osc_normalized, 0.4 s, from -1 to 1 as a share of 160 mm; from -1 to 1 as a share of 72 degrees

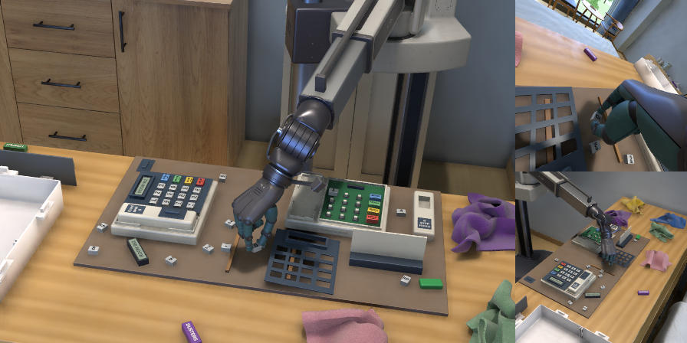R 717 -430 50, 0 0 -100, 50 -86 0, 0, tips 15 32 121, 16 63 122, 7 32 74, -8 28 67, -16 30 58. Base. Camera 1940 -592 1025, -83 11 -54, 11 99 3

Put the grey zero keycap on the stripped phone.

[0.138, 0.304, 0.316, 0.013, 0.009, 0.374, 1.00, 0.000, 0.000, 0.000, 0.000, 0.000, 0.000, 0.001, 0.002, -0.018, 0.001, 0.002, -0.008, -0.005, 0.006, -0.006, 0.000, 0.000, 0.000]
